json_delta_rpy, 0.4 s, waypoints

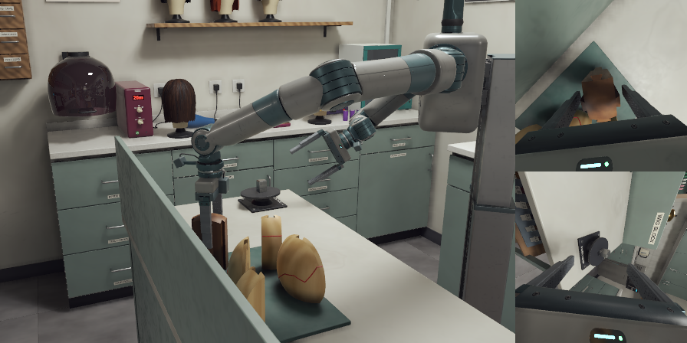R 518 36 141, 77 39 -50, 45 23 87, 128. L 612 624 103, 0 0 -100, 16 -99 0, 99. Base. Camera 94 1742 635, 32 -91 -28, -94 -33 -1

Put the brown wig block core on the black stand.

{"right": {"position": {"x": 0.1, "y": -0.2, "z": -0.4}, "rotation": {"roll": -0.1, "pitch": 0.0, "yaw": -0.1}}, "left": {"position": {"x": 0.7, "y": 0.1, "z": -1.9}, "rotation": {"roll": -0.1, "pitch": 0.0, "yaw": -0.2}, "grip": 0.46}, "base": {"forward": 0.3, "left": -0.5, "turn_left": 0.0}}
